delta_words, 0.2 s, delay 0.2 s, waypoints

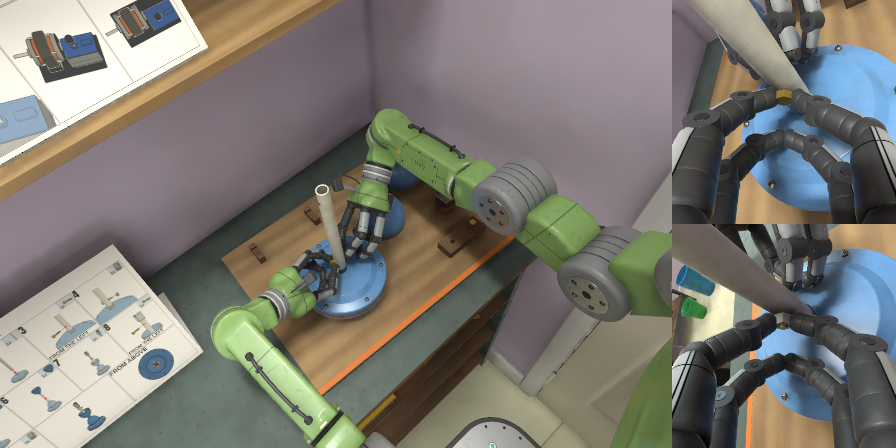R -66 818 494, -35 56 -75, -49 57 65, 8, tips 18 -12 146, 18 12 146, -18 5 144, -18 -5 144. L -125 825 465, 50 49 71, 53 48 -70, 6, tips 18 10 146, 18 -12 146, -18 -4 145, -18 5 144. Base. Camera 1786, -10 82 57, 99 12 0

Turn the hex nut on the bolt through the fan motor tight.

R down 1 near 1 tipaway 0 open 4t500497501i500501500m500501500r500499500 L away 1 tipnear 1 close 6t501471483i501542470m500536473r500464474 B500500500
